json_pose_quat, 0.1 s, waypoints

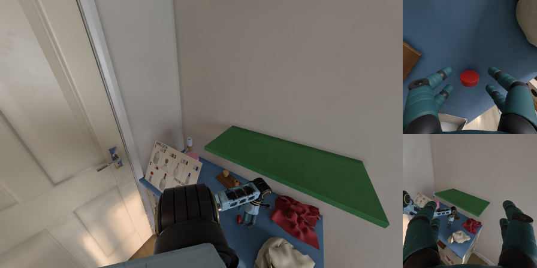R 374 -101 664, 30 95 -11, 95 -28 16, 112, tips 19 -66 131, 19 66 131, -19 66 131, -19 -66 131. L 364 453 56, -18 5 -98, -32 -95 1, 61, tips 19 39 131, 19 -39 131, -19 -39 131, -19 39 131. Base. Head 79 28. Camera 70 90 762, 16 87 -47, 98 -19 0
{"right": {"position": [0.374, -0.101, 0.664], "rotation": [0.352, -0.564, -0.485, -0.569], "gripper": 0.112, "thumb": [0.019, -0.066, 0.131], "index": [0.019, 0.066, 0.131], "middle": [-0.019, 0.066, 0.131], "ring": [-0.019, -0.066, 0.131]}, "left": {"position": [0.364, 0.453, 0.056], "rotation": [0.012, -0.983, 0.162, 0.091], "gripper": 0.061, "thumb": [0.019, 0.039, 0.131], "index": [0.019, -0.039, 0.131], "middle": [-0.019, -0.039, 0.131], "ring": [-0.019, 0.039, 0.131]}, "base": [0.000, 0.000, 0.000], "head": [1.382, 0.492]}

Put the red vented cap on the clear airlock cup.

{"right": {"position": [0.374, -0.102, 0.664], "rotation": [0.352, -0.563, -0.485, -0.569]}, "left": {"position": [0.365, 0.452, 0.051], "rotation": [0.027, -0.975, 0.161, 0.152], "gripper": 0.062, "index": [0.019, -0.040, 0.131], "middle": [-0.019, -0.039, 0.132]}, "head": [1.378, 0.492]}
